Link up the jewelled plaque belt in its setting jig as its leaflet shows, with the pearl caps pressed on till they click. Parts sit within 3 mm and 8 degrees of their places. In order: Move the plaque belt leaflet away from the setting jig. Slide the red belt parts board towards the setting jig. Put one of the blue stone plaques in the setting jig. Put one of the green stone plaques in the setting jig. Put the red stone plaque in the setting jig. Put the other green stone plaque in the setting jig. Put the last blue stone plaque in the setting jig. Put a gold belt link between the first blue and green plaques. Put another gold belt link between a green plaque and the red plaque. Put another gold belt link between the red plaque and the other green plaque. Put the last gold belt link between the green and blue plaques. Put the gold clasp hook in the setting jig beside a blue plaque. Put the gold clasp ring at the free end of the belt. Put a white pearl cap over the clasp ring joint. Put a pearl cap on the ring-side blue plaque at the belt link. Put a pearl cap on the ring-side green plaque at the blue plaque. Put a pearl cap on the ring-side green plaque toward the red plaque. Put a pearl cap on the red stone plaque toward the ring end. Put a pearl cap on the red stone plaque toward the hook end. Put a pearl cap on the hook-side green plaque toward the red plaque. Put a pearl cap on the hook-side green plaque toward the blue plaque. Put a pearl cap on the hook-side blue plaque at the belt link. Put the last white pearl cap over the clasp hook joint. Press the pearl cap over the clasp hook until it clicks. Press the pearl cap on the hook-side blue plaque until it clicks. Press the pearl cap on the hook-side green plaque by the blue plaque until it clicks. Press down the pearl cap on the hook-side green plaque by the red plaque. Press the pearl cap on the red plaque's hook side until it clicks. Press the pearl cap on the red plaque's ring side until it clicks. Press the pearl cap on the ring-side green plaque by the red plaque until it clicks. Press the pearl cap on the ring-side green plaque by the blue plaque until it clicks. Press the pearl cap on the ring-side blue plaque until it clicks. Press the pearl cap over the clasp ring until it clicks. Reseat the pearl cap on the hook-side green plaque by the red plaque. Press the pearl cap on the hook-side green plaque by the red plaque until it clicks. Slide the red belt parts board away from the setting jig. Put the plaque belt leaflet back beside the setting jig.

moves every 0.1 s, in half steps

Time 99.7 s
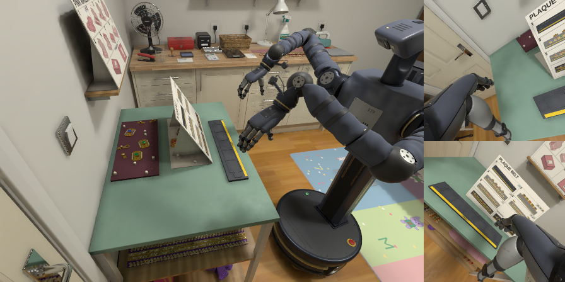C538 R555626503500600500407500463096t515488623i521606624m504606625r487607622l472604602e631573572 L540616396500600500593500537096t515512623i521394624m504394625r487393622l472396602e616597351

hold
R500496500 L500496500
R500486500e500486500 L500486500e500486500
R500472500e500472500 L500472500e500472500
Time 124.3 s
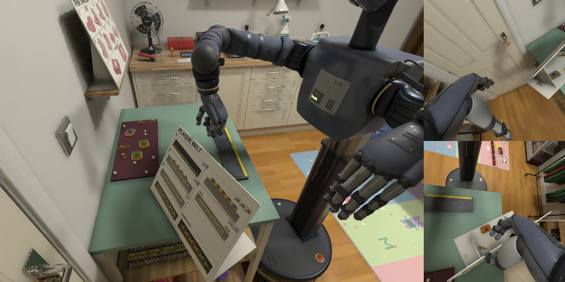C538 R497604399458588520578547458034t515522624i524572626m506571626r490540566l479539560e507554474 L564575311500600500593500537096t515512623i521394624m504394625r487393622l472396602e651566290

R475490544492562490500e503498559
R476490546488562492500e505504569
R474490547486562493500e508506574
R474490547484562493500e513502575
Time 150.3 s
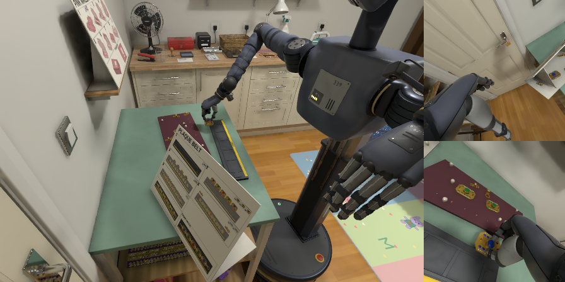C538 R503665504499600501402499482008t515531624i515562625m507545563r490542556l478542551e566565554 L564575311500600500593500537096t515512623i521394624m504394625r487393622l472396602e651566290

R595516493500494500500e543488511
R565532496500496498500t501510497i502490497e515502505
R530538497t500506499i501494499e489514498
R508528500t500504499i500496499m500500501r500500501
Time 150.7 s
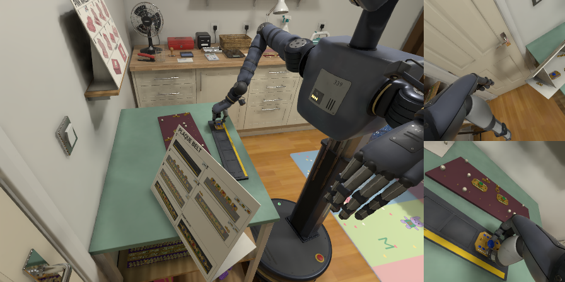C538 R515671504499600500402500480009t515530624i516563625m507545563r490543556l478542551e570565555 L564575311500600500593500537096t515512623i521394624m504394625r487393622l472396602e651566290

Ri500495499l501500501
R500502502m500499502
Rt501506499i501494499r500500501
hold
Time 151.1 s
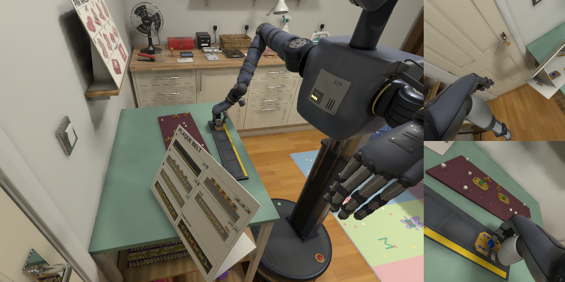C538 R515672504500600500402500480008t515530624i515563626m507544565r490542557l479542552e570565555 L564575311500600500593500537096t515512623i521394624m504394625r487393622l472396602e651566290

hold
R498502502
R497504505
R498506502
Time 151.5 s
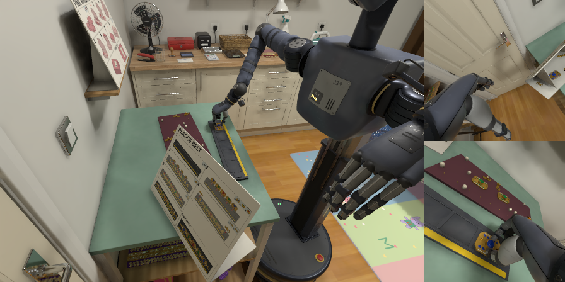C538 R514672505500600501402500480008t515530624i515563626m507544565r490542558l479542552e569565555 L564575312500600500593500537096t515512623i521394624m504394625r487393622l472396602e651566290

R500506500
R500508500
R500508500
hold
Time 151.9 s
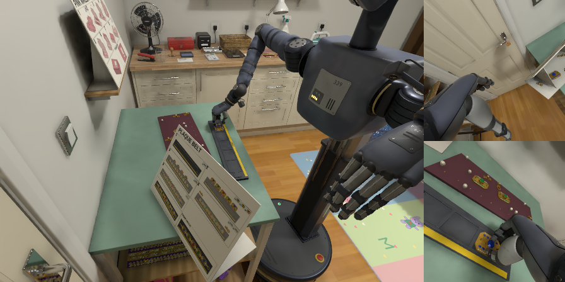C538 R514673504500600500402500480008t515531624i515564626m507544565r490542558l479542552e568566555 L564575311500600500593500537096t515512623i521394624m504394625r487393622l472396602e651566290

R500506500t500507498i501491497
R500506500t501508498i502490497m500501499r500500499
Rt501510497i502488496l500500499
Rt501512497i502487496r500501499
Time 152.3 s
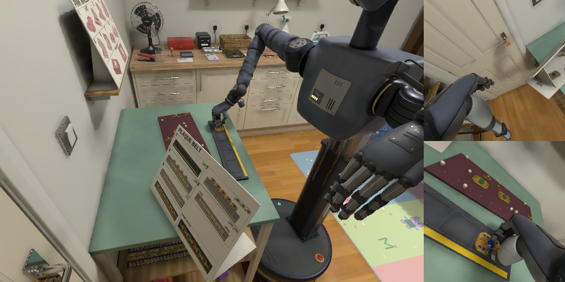C538 R514673504500600500402500480008t515531624i516563625m507545564r490542557l478542552e568566555 L564575311500600500593500537096t515512623i521394624m504394625r487393622l472396602e651566290

R500502500t501513496i502485495m500500499r500501499
R500500500
hold
R498500500
Rt501509498i501490497
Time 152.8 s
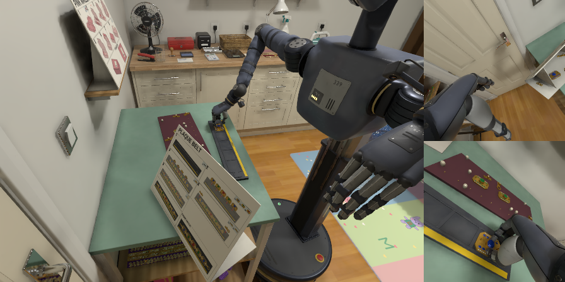C538 R514673504500600500402500480008t515531624i515563625m507545563r490543556l478542551e568566555 L564575311500600500593500537096t515512623i521394624m504394625r487393622l472396602e651566290

Rt501507499i501492498
R498502498t501505499i501494498
R500504498m500500501r500499501l500500501
R500504500
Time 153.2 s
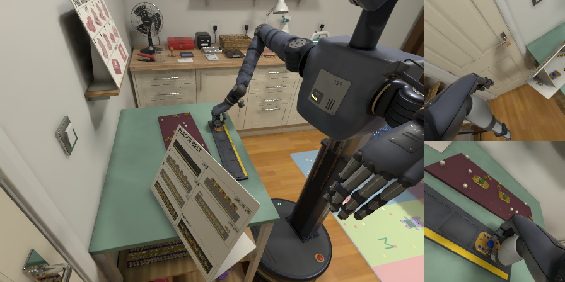C538 R514674504500600500402500480009t515530624i515563625m507545563r490543556l478542551e568566554 L564575312500600500593500537096t515512623i521394624m504394625r487393622l472396602e651566290

Rm500500502
Rt501508498i501493498m500500501
Rt501506499i501494499
Rt500505499i500495499
Rt500501500i500498500
Rt500499500i500501500
Rt500498500i500502500
Rt500496500i500503500
Rt500497500i500503500
Rt500497500
Ri500503500
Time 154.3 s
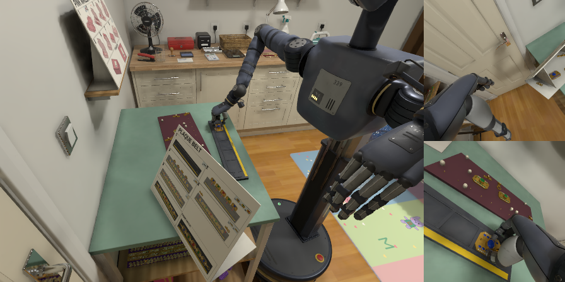C538 R514674504500600500402500480013t515527624i515566625m507545565r490542557l478542552e568566554 L564575311500600500593500537096t515512623i521394624m504394625r487393622l472396602e651566290

R500496500t500498500
R500476500
R494456499500498500500m500499503r500500502l500500501
R466454493500492500500m500499505r500499504
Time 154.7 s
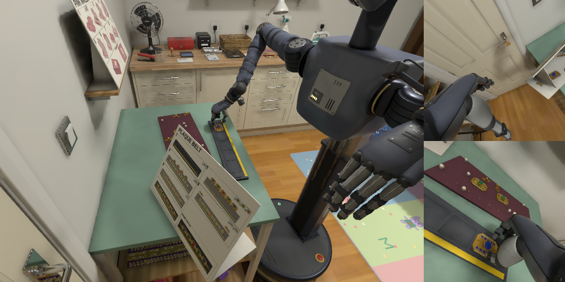C538 R514671504500600501402500480016t515525624i515568625m507545565r490542557l478542552e571564555 L564575312500600500593500537096t515512623i521394624m504394625r487393622l472396602e651566290

R434464488500484500500m500499507l501497504
R411480485500478500500m500500503l500499503
R400494483500476500500m500500502r500500502
R398498482500476500500m499500502r500500502l501499503
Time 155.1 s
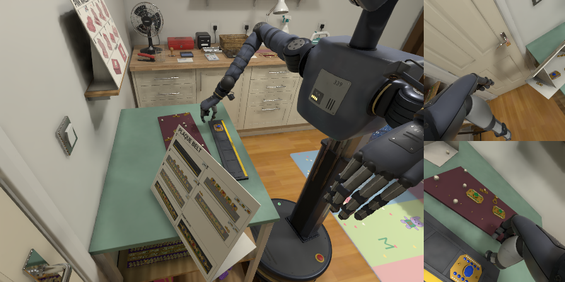C538 R497664501500600501406500466016t515525624i515568625m507543571r490541561l478540556e563565553 L564575311500600500593500537096t515512623i521394624m504394625r487393622l472396602e651566290

R400496481500476500500
R400494483500476500500m500500502r500500502l501499503
R400496483500476500500m500500502r500500502
R400496483500476500500
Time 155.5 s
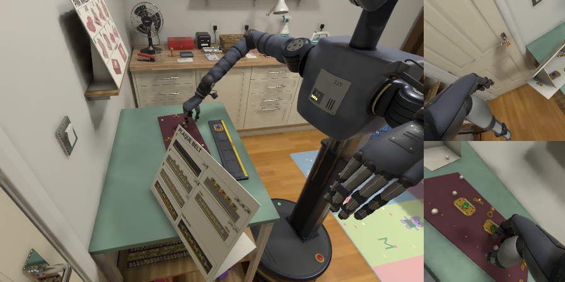C538 R475664498500600501413501450016t515525624i515569625m506543573r490541564l479539559e551573548 L564575311500600500593500537096t515512623i521394624m504394625r487393622l472396602e651566290

R406498482500476502500r500499501
R425498484500482502500r500499501
R446498489500486500500
R472496496
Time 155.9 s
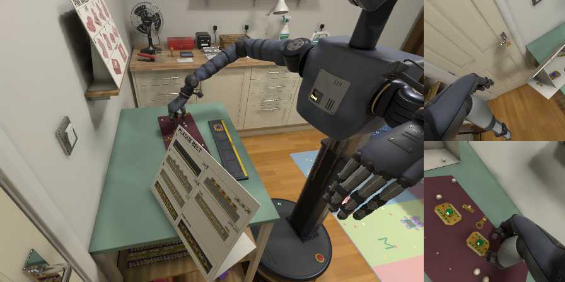C538 R458664494501600500421501439016t515525624i515569625m506543574r490540566l479539559e541580541 L564575311500600500593500537096t515512623i521394624m504394625r487393622l472396602e651566290

hold
R502500502500500502500
hold
hold
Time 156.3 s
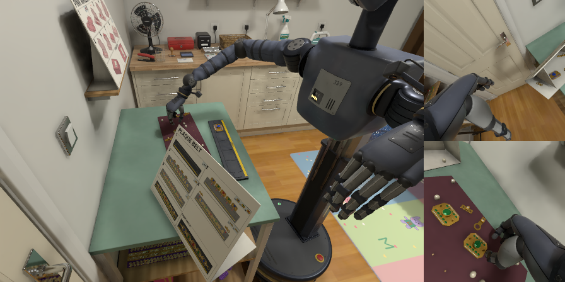C538 R457663494500600500422500438016t515525624i515569625m506543574r490540566l479539559e540581540 L564575311500600500593500537096t515512623i521394624m504394625r487393622l472396602e651566290

R506520490e493498495
R513538483
R512542481
R511538487500498500500
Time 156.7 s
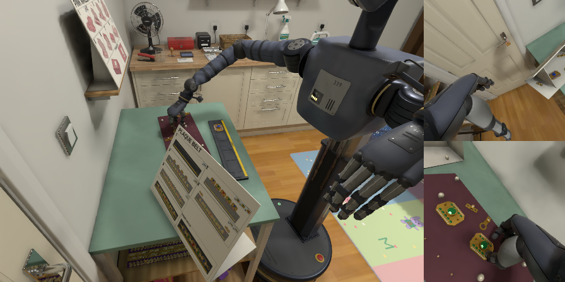C538 R459669492500600500422500438016t515525624i515569625m506543574r490540566l479539559e538582539 L564575311500600500593500537096t515512623i521394624m504394625r487393622l472396602e651566290

R507532494
R502528500
R500516500
hold
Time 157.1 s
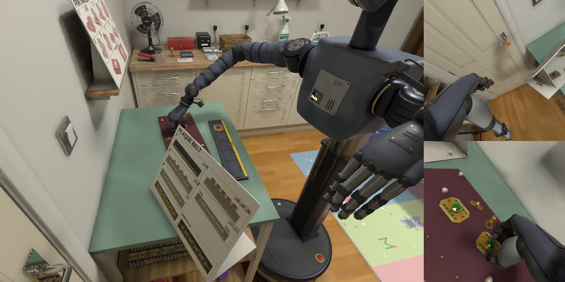C538 R460675491500600500422500437015t515525624i516568625m506543574r490540566l479539559e537584538 L564575312500600500593500537096t515512623i521394624m504394625r487393622l472396602e651566290

hold
Rt501503500i500498500
Rt501508499i500494499m500501498r500500498l500500499
Rt501513497i501489497m500500497r500500497l500500497
R502500500t502514497i502487497m500500497l501500497
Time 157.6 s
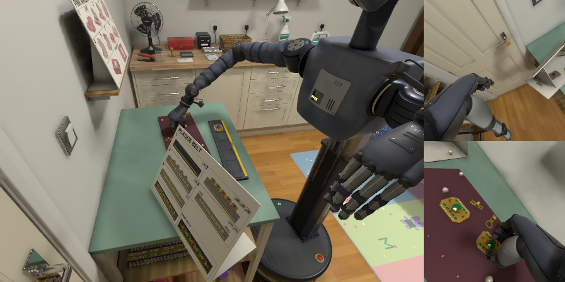C538 R460675491500600500422500437009t515530624i516564624m506544572r490540564l479539558e537584538 L564575311500600500593500537096t515512623i521394624m504394625r487393622l472396602e651566290

R500476500t501511497m500500497r500500497
R506450499500502500500m500500497r500500497l501501498
R538446498500506500500t501511497i501489497m500500497l500500498
R576460493500512500500t501512497i501488497m500500497r500500497l500500498
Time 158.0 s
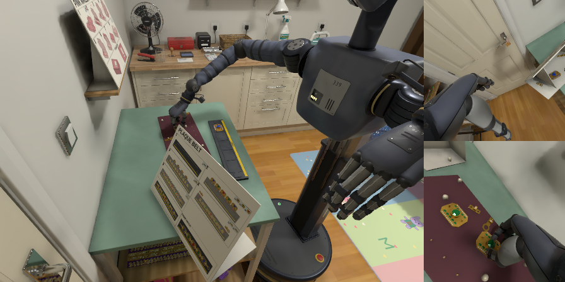C538 R463667491500600501421500438007t515531624i516563625m506543569r490540561l479540555e541580541 L564575311500600500593500537096t515512623i521394624m504394625r487393622l472396602e651566290

R601480492500514500500m500500497l500500498
R608494490498516500500m500500497r500501497l500501498
R612502489500518498500
R612502487500518498500m500501498l500501498
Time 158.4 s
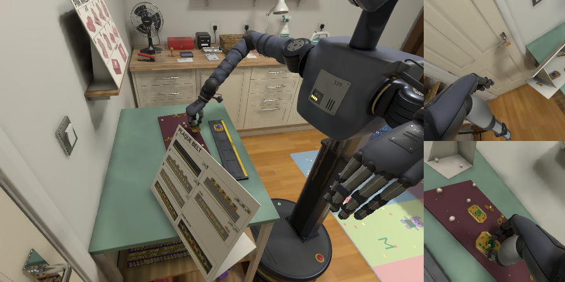C538 R486665489500600501415500448007t515531624i516563625m506543565r491541558l479540553e553572549 L564575312500600500593500537096t515512623i521394624m504394625r487393622l472396602e650566290

R612500489500516500500m500501498r499501499
R612502489500516500500
R606506489498518500500
R594514491498516500500m500501499r500501499l500501499
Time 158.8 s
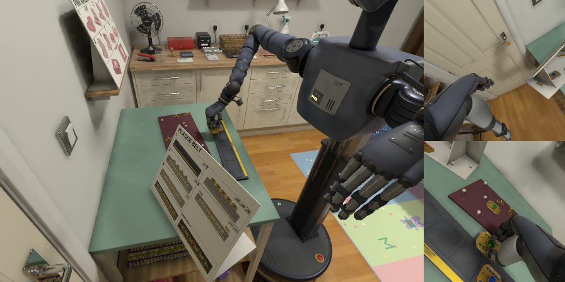C538 R509665486499600500409500459008t515531624i516563625m506544563r490541557l478541551e560567552 L564575311500600500593500537096t515512623i521394624m504394625r487393622l472396602e650566290

R562530494
R528540498500504498500
R508530498
hold
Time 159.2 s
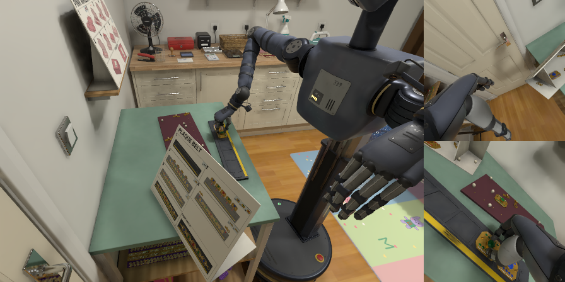C538 R518672485500600500407500463008t515531624i516563625m506545562r490542556l478542550e559569552 L564575311500600500593500537096t515512623i521394624m504394625r487393622l472396602e651566290

hold
hold
R502500500
R500504500500502500500
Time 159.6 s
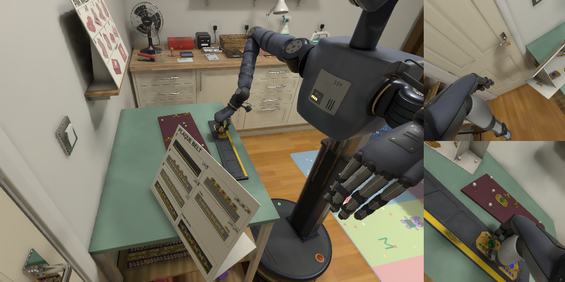C538 R518672485500600500407500463008t515531624i516563625m506545562r490542556l478542550e559569552 L564575311500600500593500537096t515512623i521394624m504394625r487393622l472396602e651566290

R500506500
R500506500
R502508500
R502508500
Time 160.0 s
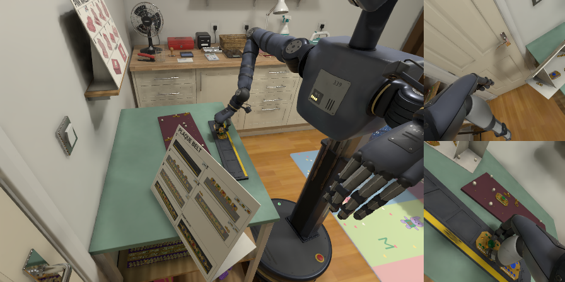C538 R518673485500600500407500464008t515531624i516563625m506545562r490542556l478542550e558570551 L564575311500600500593500537096t515512623i521394624m504394625r487393622l472396602e651566290

R500506500
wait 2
Rt501509497i501491497r500501500
Rt500503499i500497499
Rt500499500i500501500r500499500
Rt500498500i500502500r500499500
Rt500497500i500503500
